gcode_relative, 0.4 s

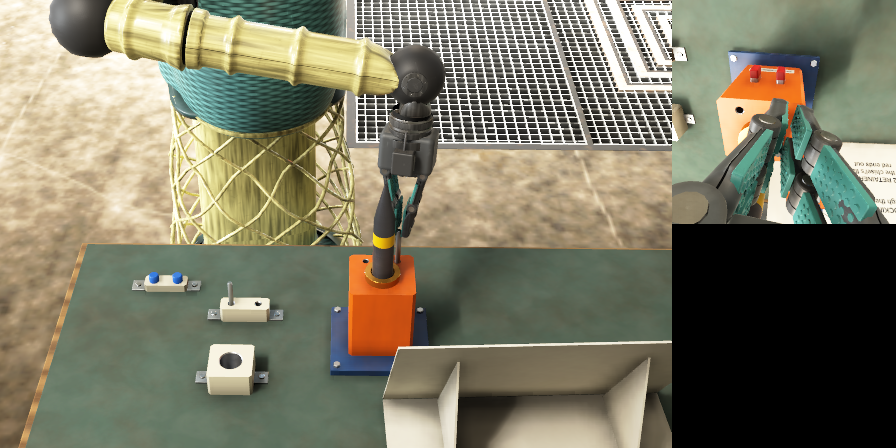R 765 125 210, 19 -8 -98, 42 91 0, 7. Base. Camera 1971 -217 1201, -77 15 -62, 19 98 0

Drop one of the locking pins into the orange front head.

G91 G1 X-0.4 Y-0.1 Z-36.3 A0.0 B0.0 C0.0 S0.3
